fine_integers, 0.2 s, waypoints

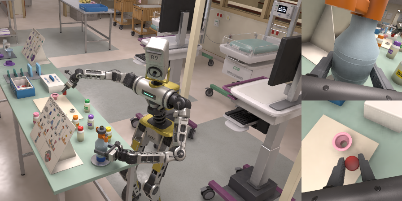R 228 -754 93, 30 -53 -79, -87 -49 0, 29. L 504 -6 94, 24 -97 -9, -97 -24 0, 70. Base. Camera 1434 1037 1159, -70 -54 -46, -65 76 10
22756,-75363,9316,23267,-13658,7973,2866,50380,-599,9396,14565,-11399,13366,7034,0,0,0

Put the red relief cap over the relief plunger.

26882,-65360,20244,25925,-9914,8839,1868,50393,-585,9317,14625,-11424,13319,6037,1,-1,-1
